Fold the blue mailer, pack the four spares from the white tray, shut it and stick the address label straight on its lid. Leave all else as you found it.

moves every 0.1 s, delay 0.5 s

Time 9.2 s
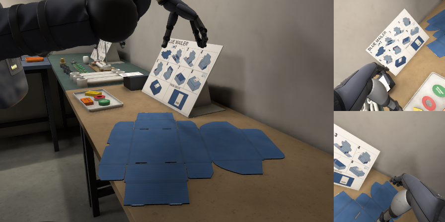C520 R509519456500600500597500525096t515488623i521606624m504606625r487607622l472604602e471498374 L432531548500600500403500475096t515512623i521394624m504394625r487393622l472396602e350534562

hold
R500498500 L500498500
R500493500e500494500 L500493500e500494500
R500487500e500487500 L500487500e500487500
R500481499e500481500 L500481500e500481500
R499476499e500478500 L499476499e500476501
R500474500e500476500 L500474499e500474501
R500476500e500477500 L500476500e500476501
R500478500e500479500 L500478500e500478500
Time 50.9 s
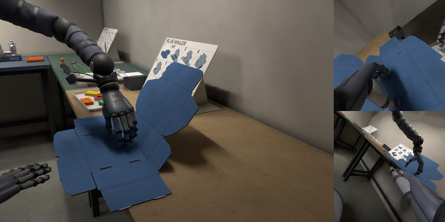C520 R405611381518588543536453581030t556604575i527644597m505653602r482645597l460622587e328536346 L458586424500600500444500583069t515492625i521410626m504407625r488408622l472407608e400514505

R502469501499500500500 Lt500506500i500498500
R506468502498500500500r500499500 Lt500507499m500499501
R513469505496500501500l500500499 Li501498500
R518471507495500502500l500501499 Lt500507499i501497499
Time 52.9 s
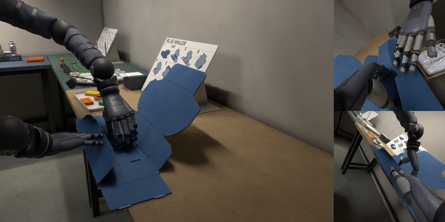C520 R435591395512596525538472588030t556604575i527644597m505654602r481650591l460621588e351541329 L459586424501600500444501583069t514495625i521411626m504410625r488408622l472407608e400514504

Rm498500500r498496505 Lt501501500m501500500
Rm498500500r498495506 Li500499500
Rm498499501r498495507
Rr498494507 Lm500499501
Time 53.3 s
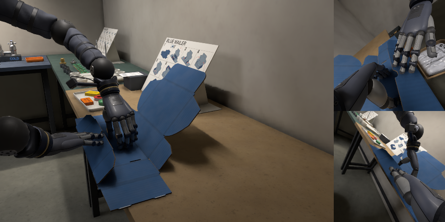C520 R435591395512596525538472588030t556604575i527644597m505653602r481649592l460621588e351541329 L459586423501600500444501583069t514494624i521411626m504410625r488408622l472407608e400514504

Rm499498502r499493508
Rr499492508
Rm499498502r499493507
Rm499498502r499492508
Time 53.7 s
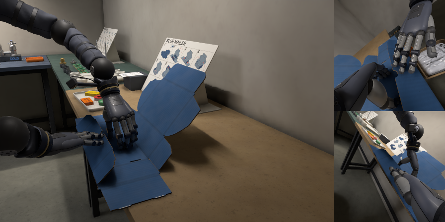C520 R435591395512596525538472588030t556604575i527644597m504653601r481648593l460621588e351541329 L459586423501600500444501583069t514495624i521411625m504410625r488408622l472407608e400514504

Rr499494507
Rr499493508
Rm500499502
Rr499492509
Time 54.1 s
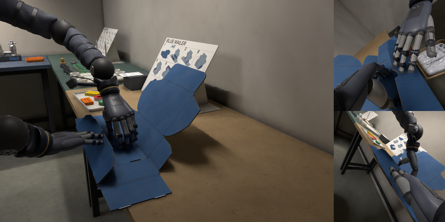C520 R435591395513596526538471588029t556604575i527644597m504652603r482647595l460621588e351541329 L459586423501600500444501583069t514494624i520411626m504410625r488408622l472407608e400514504

hold
Rm500501499r498492509
Rr498492509
Rm500502498
Rr498493508
R500505498r498492508
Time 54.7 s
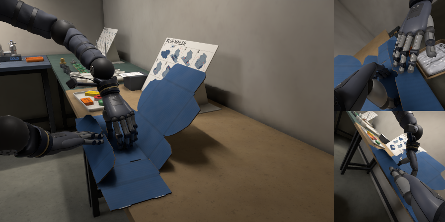C520 R435591395513596526538471588029t556604575i527644597m504652604r482646596l460621588e351541329 L459586423501600500444501583069t514494624i520411626m504410625r488408622l472407608e400514504

R492500495499500502500r498490509
R483496491501500501500r498489510
R477497489504500500500r498494505e474483498
R475503488506500499500r499497503
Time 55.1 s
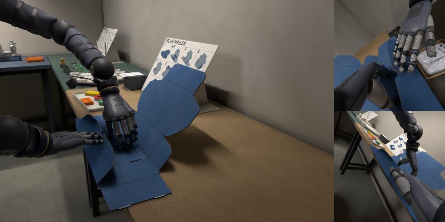C520 R435591395513596526538471588030t556604575i527644597m504653602r483645597l460621588e351541329 L459586423501600500444501583069t514494624i520411626m504410625r488408622l472407608e400514504

R475511489506501499500r500499500
R477515490506501498500r500501499
R486510494r501508492
Rr501509491
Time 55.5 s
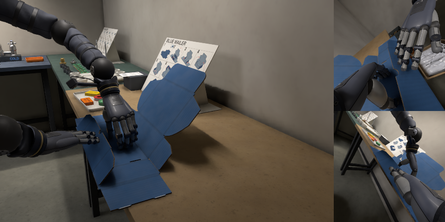C520 R430589393513595528538469587030t556604575i527644597m504654602r482637605l460621587e344536328 L459586423501600499444501583069t514495624i520411626m504410625r488408622l472407608e400514504

R500502499r501507493
hold
hold
hold
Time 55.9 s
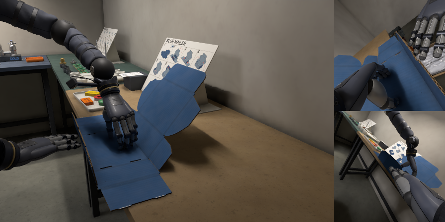C520 R420592389517592537538460584030t556604575i527644597m504654602r481636606l460621587e335531330 L459586423501600499444501583069t514495624i520411626m504410625r488408622l472407608e400514504

hold
hold
R502501501
hold
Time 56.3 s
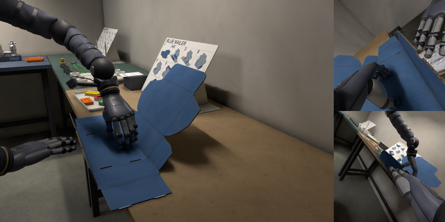C520 R419593388516592536537460584030t556604575i527644597m504654602r482645597l460621587e335531330 L459586423501600499444501583069t514495624i520411626m504410625r488408622l472407608e400514504

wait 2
R506497479498499501500
R511493458496499502500
R513490449495499503500
R513490450495499503500e509492485
R513491450494499503500e508499493
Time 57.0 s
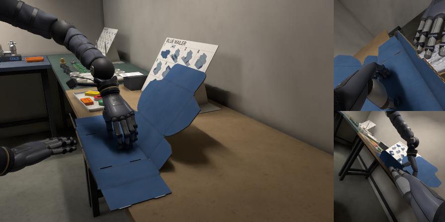C520 R420593389516592536538460584030t556604575i527644597m504654602r482645597l460621587e335531330 L459586423501600499444501583069t514495624i520411626m504410625r488408622l472407608e400514504

R515491451494499503500e510506498
R519490454493498503500e518502489
R525490457492498503500e526503485
R531490461491497504500e533504484
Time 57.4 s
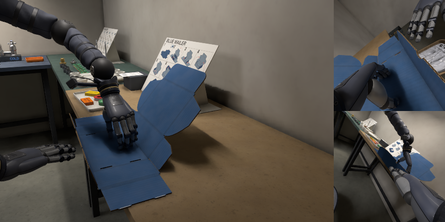C520 R424589369513594531537467587030t556604575i527644597m504654602r482645597l460621587e339527322 L459586423501600499444501583069t514495624i520411626m504411625r488408622l472407608e400514504

R536490467490497504500
R542491477490497503500
R546493487492497503500
R549497499494497502500
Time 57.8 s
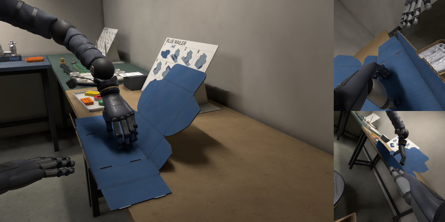C520 R432585349508597522536477590030t556604575i527644597m504654602r482645597l460621587e346528318 L459586423501600499444501583069t514495624i520411626m504410625r488408622l472407608e400514504

R551501509496497501500
R552502515497497501500
R552502517497497501500
R551503517497497500500
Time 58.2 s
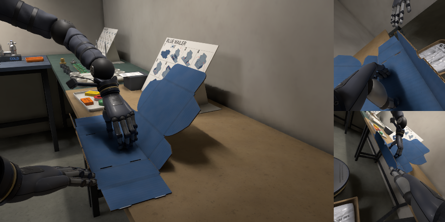C520 R449581338503600509533490594030t556604575i527644597m504654602r482645597l460621587e366527310 L459586423501600499444501583070t514495624i520410626m504410625r488408622l472407608e400514504

R551503518497497500500
R549505521497497500500
R546507524497498500500
R542509529497498500500
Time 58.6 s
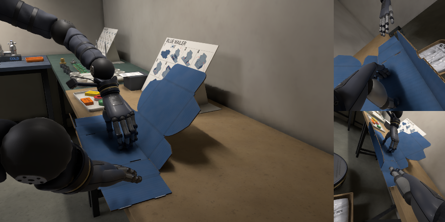C520 R470582343500600504528496596030t556604575i527644597m504654602r482645597l460621587e390527308 L459586423501600499444501583070t514495624i520411626m504410625r488408622l472407608e400514504

R537511533497497500500
R523515537500498500500
R508517538502499499500
R499514536503499499500
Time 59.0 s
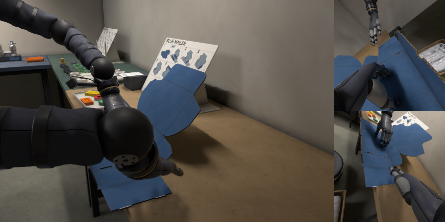C520 R491584351499600499525501597030t556604575i527644597m504654602r482645597l460621587e412527315 L459586423501600499444501583070t514495624i520410626m504410625r488408622l472407608e400514504

R497507533503498499500
R496496524502496499500
R493488514501494499500
R487484507500493500500
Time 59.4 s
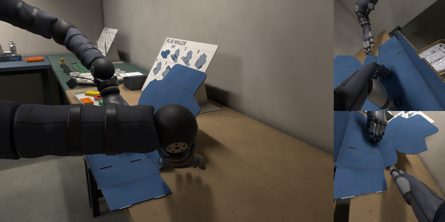C520 R501590366498600498522503598030t556604575i527644597m504654602r482645597l460621587e423532327 L459586423501600499444501583070t514495624i521410626m504410625r488408622l472407608e400514504

R481484505500493500500
R476488499
R471492493i501500499
R469495490500501500500
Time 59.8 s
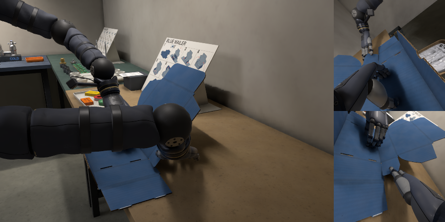C520 R498589376500600500517500599030t556604575i526644597m504654602r482645597l460621587e423534330 L459586423501600499444501583070t514495624i521411626m504410625r488408622l472407608e400514504

R468496492500503500500
R467497502500505501500
R465499514501505501500i504501499
R471502524501506500500i505501498
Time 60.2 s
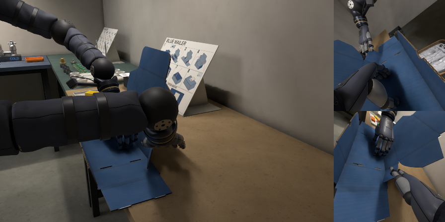C520 R488583376500600500511500599030t556604575i526643597m504654602r482645597l460621587e417532322 L459586423501600499444501583070t514495624i521411626m504411625r488408622l472407608e400514504

R478505529500506500500i502501500m504502498
R489504520500504500500m504502498
R495503505m503501498
R491502484500497501500m503501498
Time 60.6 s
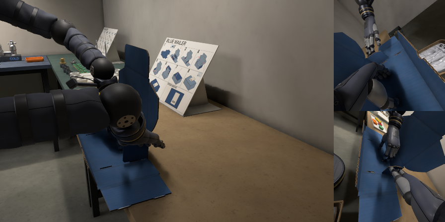C520 R474581376500600500519500598029t556604575i525643597m499651604r482645597l460622587e404530314 L459586423501600499444501583070t514496624i521411626m504411625r488408622l473408608e400514504

R483502467499495501500i499499501
R481501458500496500500
R486500457500499500500m499500501
R497498459500504501500m498499501
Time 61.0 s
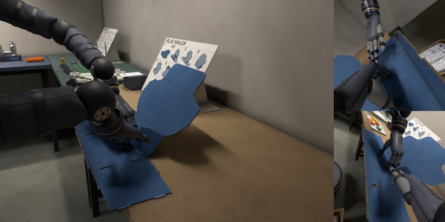C520 R468583384500600501525499597030t556604575i527644596m505654602r482645597l460622587e400532315 L459586423501600499444501583070t514495624i521411626m504411625r488408622l473408608e400514504

R507497461499508501500
R507497463499511500500m499499501l500502498
R501497467500514500500
R490499476502516499500
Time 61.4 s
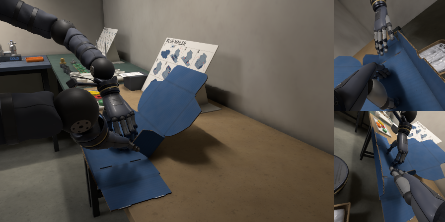C520 R460583367500600501520499598030t556604575i527643597m506655600r482645597l460622587e389526308 L459586423501600499444501583070t514495624i521411626m504411625r488408622l473408608e400514504

R480501485502517498500l500501498
R475502490502518498500
R474502492503519499500l499500500
R473504494503518498500l500499501
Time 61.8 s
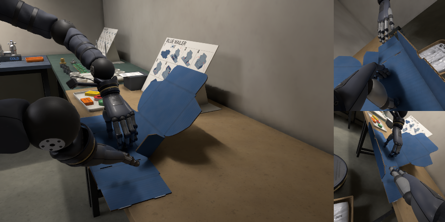C520 R462581352500600501535499594030t556604575i526643597m504653602r482645597l460623585e381525306 L459586423501600499444501583070t514495624i521411626m504411625r488408622l473408608e400514504

R471506496503518498500e448510530
R465509499503517497500e444514543
R460513502503517496500e442505546
R458517507503516496500e445493542
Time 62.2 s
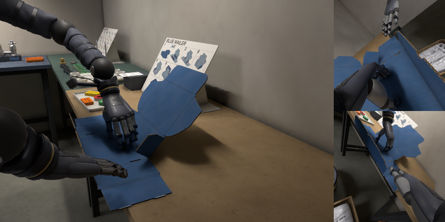C520 R452581346504600505559494581030t556604575i526643597m504653602r482645597l460624584e362526310 L459586423501600499444501583070t514495624i521411626m504411625r488408622l473408608e400514504

R461519512503514496500
R470519524503509497500
R482519534502504498500e481498528
R499515535501501498500e496503511
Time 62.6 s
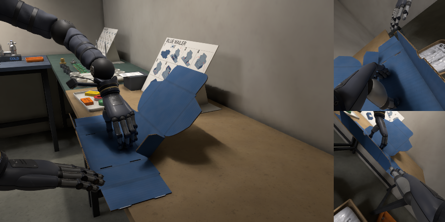C520 R437585345510599508577487562030t556604575i526643597m504653602r482645597l460623585e338530326 L459586423501600499444501583070t514495624i521410626m504411625r488408622l473408608e400514504

R512510529501499499500
R522503515500495501500
R527496502498490503500
R527493495497486505500
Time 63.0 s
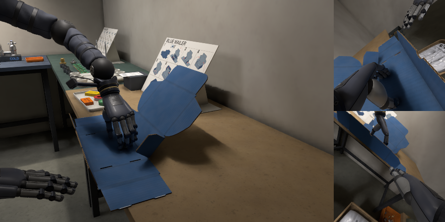C520 R424593355517598510585481549030t556604575i526643597m504653602r482645597l460623585e322527342 L459586423501600499444501583070t514495624i520410626m504410625r488408622l473408608e400514504

R524492493497484505500e539509468
R523491494496483505500e540507471
R523491497496482505500e543503470
R525492499495482504500m499502498
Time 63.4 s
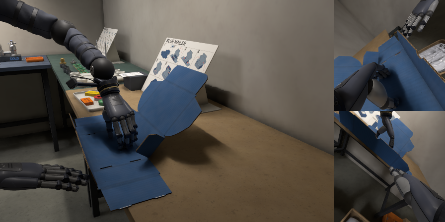C520 R431594362515598510581482556030t556604575i526643597m504653602r482645597l460623585e330533338 L459586423501600499444501583070t514495624i521410626m504410625r488408622l473408608e400514504

R526493501495483504500
R527494503496483503500m499502497
R527495505496482502500m500502497
R526496508497482501500m500502497
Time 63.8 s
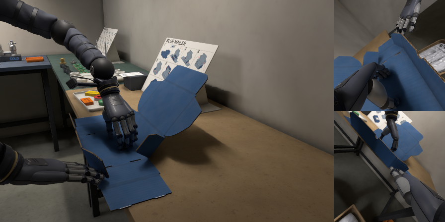C520 R440590360506600507565491575029t556604575i526643597m505652604r482645597l460623585e347535325 L459586423501600499444501583070t514495624i520410626m504411625r488408622l473408608e400514504

R524498510499482501500i500501498
R521499512500482501500m501500500
R518499514500482500500i501502498m500499501
R514500515500481500500m500499502
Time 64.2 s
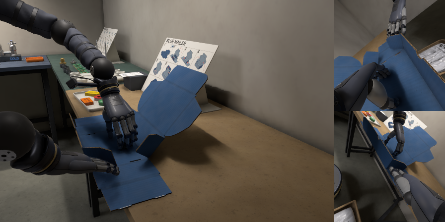C520 R451588361501600501543499590030t556604575i526643598m504653602r482645597l460623585e368535315 L459586423501600499444501583070t514495624i520410626m504411625r488408622l473408608e400514504

R511500515501481500500i501501499
R510501516501482500500i501501498
R508501515500483500500i501501498
R505501510500489500500
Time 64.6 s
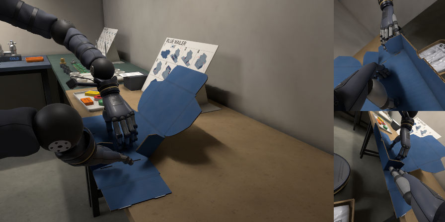C520 R460587366500600500518500598030t556604575i526643597m505654601r482645597l460623585e387533313 L459586423501600499444501583070t514495624i521411626m504411625r488408622l473408608e400514504

hold
hold
hold
hold
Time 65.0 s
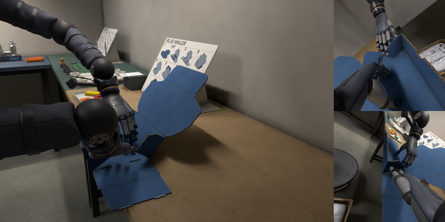C520 R464587372500600500490500600030t556604575i527644596m504654602r482645597l460623585e400533315 L459586423501600499444501583070t514495624i521410626m504411625r488408622l473408608e400514504

R504501513500492500500i500500501
R507502524500486500500
R506502519499489500500
R504500505i500500499
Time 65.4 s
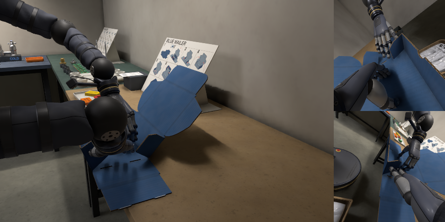C520 R464587373500600500487500599030t556604575i527644596m504654602r482645597l460623585e401533316 L459586423501600499444501583070t514495624i521410626m504411625r488408622l473408608e400514504

R507495485500503500500
R512490469501508500500i500499500
R510492461502510501500i501501499
R503497460504512501500i504500499
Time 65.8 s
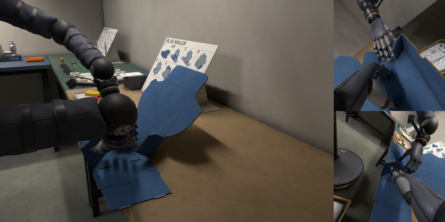C520 R466587380500600500474500596030t556604575i527644597m504654602r482645597l460623585e408534320 L459586423501600499444501583070t515495624i521410626m504411625r488408622l473408608e400514504

R495503462506514500500i504500498
R489506464507515500500i504500498
R483508469508515500500i504501497
R477510474509515499500i502502496
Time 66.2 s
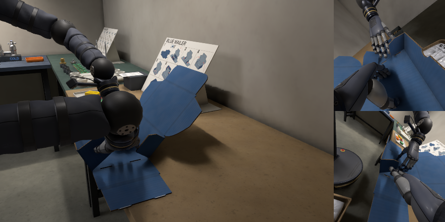C520 R470584369500600502483498598030t556604575i524643597m504654602r482645597l460623585e406531316 L459586423501600499444501583070t515495624i521410626m504411625r488408622l473408608e400514504

R468512481509515498500i500503496
R461514487509514498500i499503496
R458515490509514498500i499503496
R459517492510515498500
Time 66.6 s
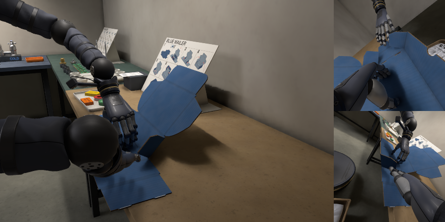C520 R465585355501599513505487599029t556604575i528642599m504654602r482645597l460623585e391532312 L459586423501600499444501583070t514495624i521410626m504411625r488408622l473408608e400514504

R465523495510513497500
R473531498510510497500
R488541504509506498500
R504544510507502498500
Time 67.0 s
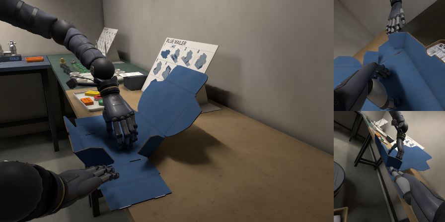C520 R450591348508596526525473593029t556604575i527642599m504654602r482645597l460623585e367536316 L459586423501600499444501583070t514495624i521410626m504411625r488408622l473408608e400514504

R520529516504500498500
R528510520
R519496525498500501500
R507489525497500502500
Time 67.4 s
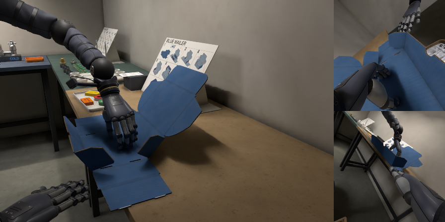C520 R438603348517591538538458583029t556604575i527642599m504654602r482645597l460623585e355541327 L459586423501600500444501583070t514495624i520410626m504410625r488408622l473408608e400514504

R509487509497500501500
R518487492
R525484486500496500500m500499500
R525480490501492500500
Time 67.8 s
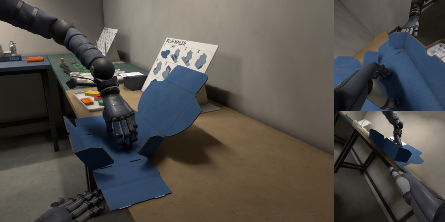C520 R447610356518589541537455581029t556604575i527642599m504654602r482645597l460623585e362547332 L459586423501600499444501583070t514495624i521411626m504411625r488408622l473408608e400514504

R523477500500487500500m499501498
R521477510500484500500m499503497
R518479517500482501500i500503496m499502498
R514482520501482501500
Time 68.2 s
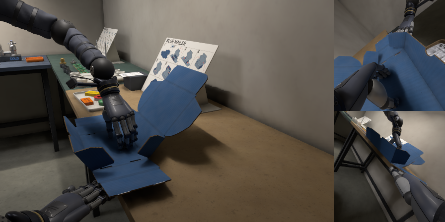C520 R452604356517591539536458583028t556604575i527642599m505652604r482645598l460623585e366546329 L459586423501600499444501583070t514495624i520410626m504411625r488408622l473408608e400514504

R507485522501484500500i500504494m500501499
R501488523500487500500i500505493
R499493515500493500500i500505493m501502498
R499498506i501503495m502503497
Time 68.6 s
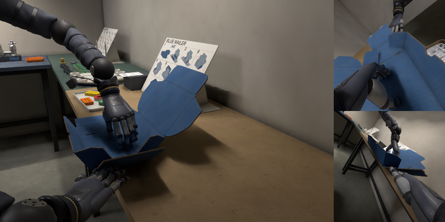C520 R461595359507591541516458589028t556604575i527640601m504653602r482645598l460623585e381544323 L459586423501600499444501583070t514495624i521411626m504411625r488408622l473408608e400514504

Ri500500499m502503496
R501502499i501501498m503503496
R501506489500506500500i500500499
R501511478500512500500i500500499
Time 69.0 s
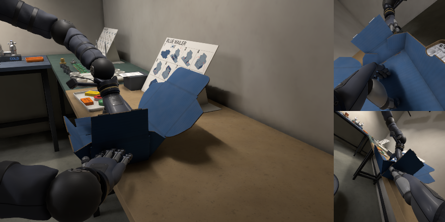C520 R462589367500591542500458591028t556604575i526642599m503652604r482645598l460623585e389543323 L459586423501600499444501583070t514495624i521411626m504411625r488408622l473408608e400514504

R496515474500516500500
R493514475500517500500i501504495
R496507471502515499500i501505494m501500500
R503497468504512499500m499499502
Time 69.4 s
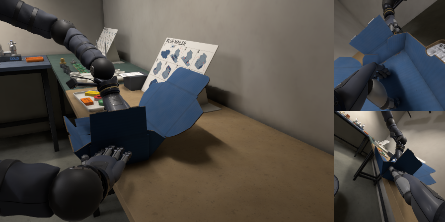C520 R462590366501590543503457590029t556604575i526640601m505654601r482645598l460623585e388543323 L459586423501600499444501583070t514495624i521410626m504411625r488408622l473408608e400514504

R513489473505510498500
R522484484505510498500
R529480494505510498500
R530479500505509498500e511501500
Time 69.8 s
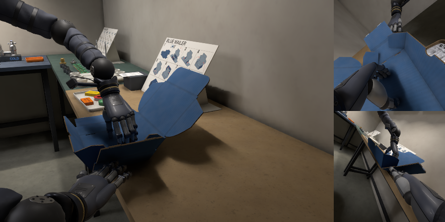C520 R460595354511590543524456587029t556604575i527640602m506655600r482645598l460623585e378544324 L459586423501600499444501583070t514495624i521410626m504411625r488408622l473408608e400514504

R520486502503505498500
R508496501
hold
hold
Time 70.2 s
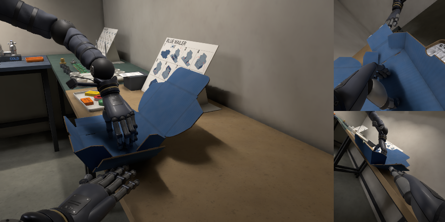C520 R468588346521586547535448578029t556604575i527640601m505654602r482645598l460623585e380544324 L459586423501600499444501583070t514495624i521410626m504411625r488408622l473408608e400514504

hold
Rt511492504i499498501m500497502
Rt523467520i497487511m500490509r501495506l501499502
Rt514437538i496474519m499474518r503487512l503497504
Rt480414545i496474517m499462519r504470521l507491510
